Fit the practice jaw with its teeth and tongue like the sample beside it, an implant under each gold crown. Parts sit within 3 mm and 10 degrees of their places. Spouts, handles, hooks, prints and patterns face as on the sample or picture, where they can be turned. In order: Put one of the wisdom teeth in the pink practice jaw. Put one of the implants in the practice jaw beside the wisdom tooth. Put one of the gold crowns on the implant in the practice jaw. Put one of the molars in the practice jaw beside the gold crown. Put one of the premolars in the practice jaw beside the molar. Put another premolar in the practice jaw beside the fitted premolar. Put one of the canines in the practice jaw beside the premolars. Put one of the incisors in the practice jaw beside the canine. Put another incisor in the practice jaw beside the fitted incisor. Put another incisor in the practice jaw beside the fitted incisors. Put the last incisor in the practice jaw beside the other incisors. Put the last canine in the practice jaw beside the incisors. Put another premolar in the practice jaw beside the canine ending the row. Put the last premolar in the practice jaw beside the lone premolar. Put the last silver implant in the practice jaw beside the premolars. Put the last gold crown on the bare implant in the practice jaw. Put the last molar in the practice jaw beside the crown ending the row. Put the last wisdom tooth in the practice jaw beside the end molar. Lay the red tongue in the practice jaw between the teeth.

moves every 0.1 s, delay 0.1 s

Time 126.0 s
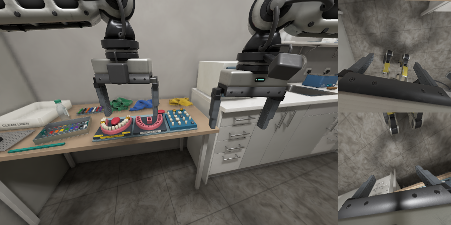C526 R541535307500600500400500502110e599491267 L475529314500600500600500497110e413488280

hold
B503500501
B511500504
B523500509
B534500513
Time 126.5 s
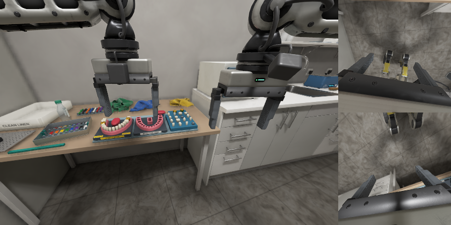C526 R541534307500600500400500502110e599491266 L475529314500600500600500497110e413488280

B544501517
B553501520
B560501523
B564501525
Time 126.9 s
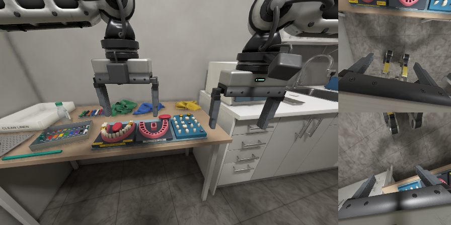C526 R541534307500600500400500502110e600491263 L475529314500600500600500497110e413488278

B566502526
R499500500 L499500500 B567502526
B566502525
B563501524
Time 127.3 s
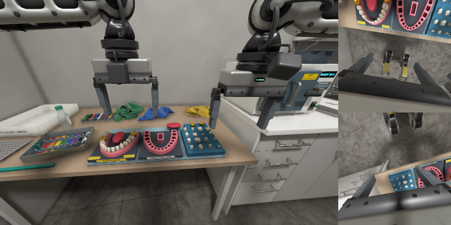C526 R541535307500600500400500502110e600491263 L475529314500600500600500497110e413488278

B558501523
B551501520
B542501516
B532501512
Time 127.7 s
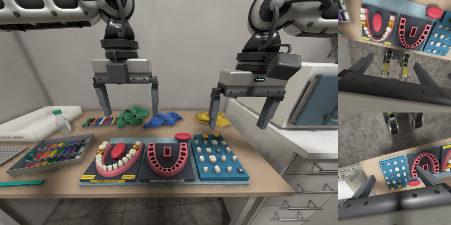C526 R540535307500600500400500502110e600491264 L475529314500600500600500497110e413488278

L501499499 B521500508
B509500504
hold
hold
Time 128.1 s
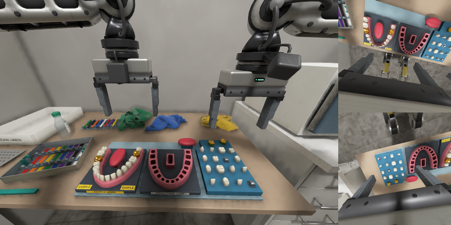C526 R540535307500600500400500502110e599491267 L475529314500600500600500497110e413488280

hold
hold
R501500500
hold
hold
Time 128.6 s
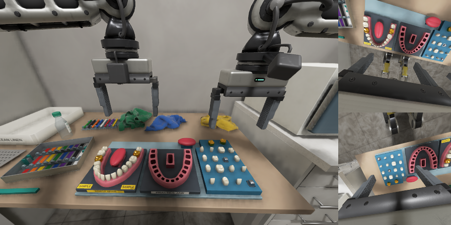C526 R541535307500600500400500502110e599491267 L475529314500600500600500497110e413488280

hold
R504505506500499500480 L492500498
R510511513500498500461 L483500496
R516519521 L470500493
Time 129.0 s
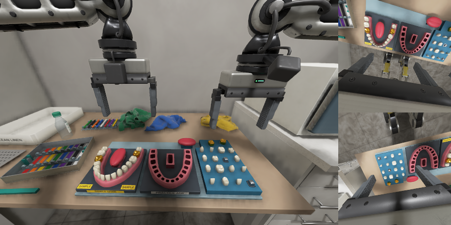C526 R542536309500600500400500501110e600492267 L473529314500600500600500497110e412488280

R521525528500498500460 L461500490
R524530532500498500500 L454500488e464511478
R526533534500498500500 L452500487e464512475
R525535533501498500460 L454500488e468514476
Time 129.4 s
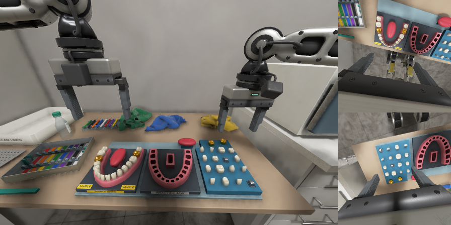C526 R551547321500600499400500499073e602498270 L456529310500600500600500497110e399492274

R524536532501498500460 L459500490
R522539529500498500479 L469500492
R520542526500498500500e499516510 L479499494
R516543520501498499500 L490500497
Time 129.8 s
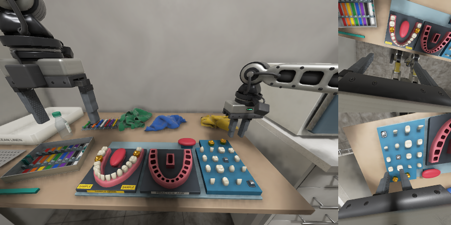C526 R561563334500600499400499495027e604507275 L440529306500600500600500497110e387498265

R511540514501498499500
R505532508 L500500500
R502522504
R500511501
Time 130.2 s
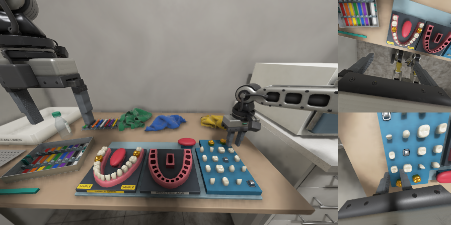C526 R565578339500600499400500493027e603513278 L439529306500600500600500497110e386499263

R500504500500499500500
hold
R500499500
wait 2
R501505500
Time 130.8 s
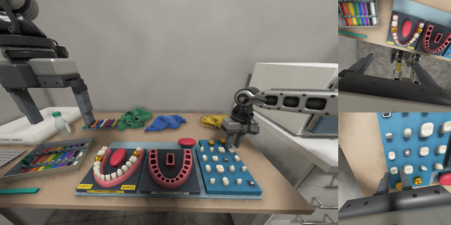C526 R565580339500600500400500492027e603514279 L439529306500600500600500497110e386499264

R501510500501501501500
R501513500
R500512500500500500500
R500508500
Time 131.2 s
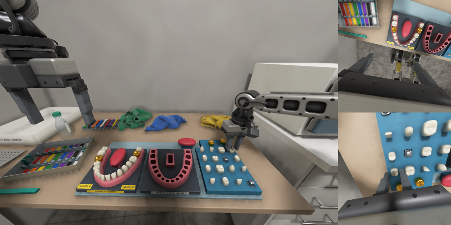C526 R566584339500600500400500493027e604516279 L439529306500600500600500497110e386499264

R500504500
hold
hold
R500500500500500500473
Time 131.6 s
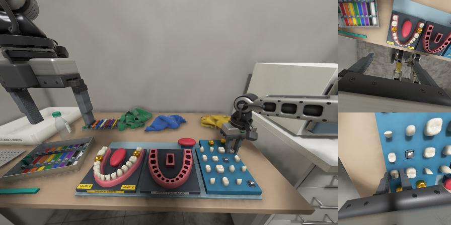C526 R566586339500600500400500493027e604517279 L439529306500600500600500497110e386499264

hold
hold
hold
R500499500
R500492500
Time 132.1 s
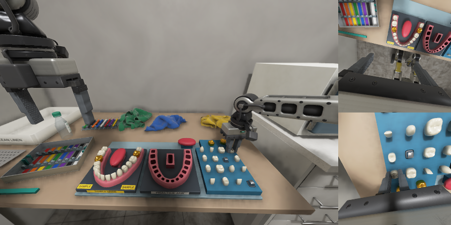C526 R566586339500600500400500493019e604517279 L439529306500600500600500497110e386499264

R500483500
R497475500500501500500
R492472500500502500500e494485500
R476474499500503500500
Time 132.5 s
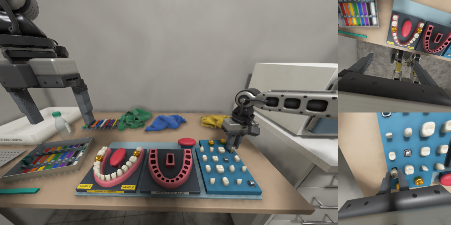C526 R565580339500600500400500493018e604515279 L439529306500600500600500497110e386499264

R461480497500503500500
R451489495499503500500
R448496495499504500500
R447502495500504500500e469493517
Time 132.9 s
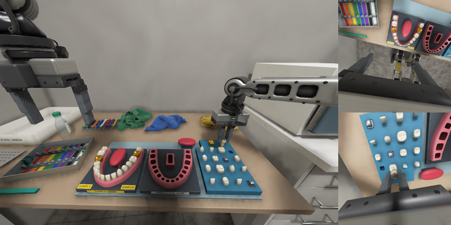C526 R551571338500600500400500498018e597509283 L439529306500600500600500497110e386499264

R447506496500504501500e467494517
R451507496500504501500
R456508496500503500500
R467508497500503500500
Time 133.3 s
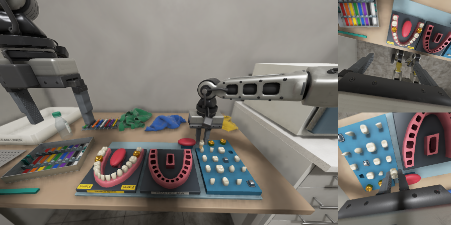C526 R529573336500600500400500504018e583507290 L439529306500600500600500497110e386499264

R478506498
R490504499
hold
R500500500
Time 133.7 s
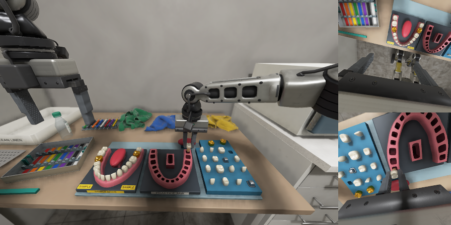C526 R519576336500600499400500507018e576508293 L439530306500600500600500497110e386499264

hold
R500500500
R500503500501500500500
R500508500
R500511500
